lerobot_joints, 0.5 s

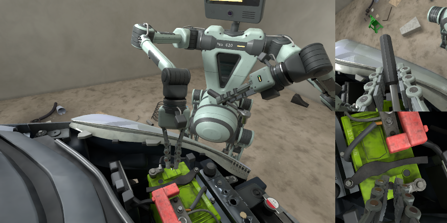R joints 102 23 -105 70 -87 64 32, 746 -79 846, 37 11 -92, 28 -96 -1, 9. L joints 72 34 -47 91 -69 92 -81, 541 27 967, -17 -71 -68, -71 57 -42, 19. Torso joints 282. Camera 1081 26 1265, -77 -28 -57, -35 94 1
{"right_j1.pos": 101.9, "right_j2.pos": 22.7, "right_j3.pos": -105.4, "right_j4.pos": 69.8, "right_j5.pos": -87.3, "right_j6.pos": 64.2, "right_j7.pos": 31.8, "right_grip.pos": 7, "left_j1.pos": 71.7, "left_j2.pos": 33.9, "left_j3.pos": -46.7, "left_j4.pos": 90.6, "left_j5.pos": -69.0, "left_j6.pos": 91.6, "left_j7.pos": -80.7, "left_grip.pos": 16, "t1.pos": 281.8}

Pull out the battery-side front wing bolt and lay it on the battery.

{"right_j1.pos": 101.1, "right_j2.pos": 22.6, "right_j3.pos": -105.7, "right_j4.pos": 70.0, "right_j5.pos": -88.0, "right_j6.pos": 63.3, "right_j7.pos": 32.4, "right_grip.pos": 0, "left_j1.pos": 71.7, "left_j2.pos": 33.9, "left_j3.pos": -46.7, "left_j4.pos": 90.6, "left_j5.pos": -69.0, "left_j6.pos": 91.6, "left_j7.pos": -80.7, "left_grip.pos": 0, "t1.pos": 281.8}
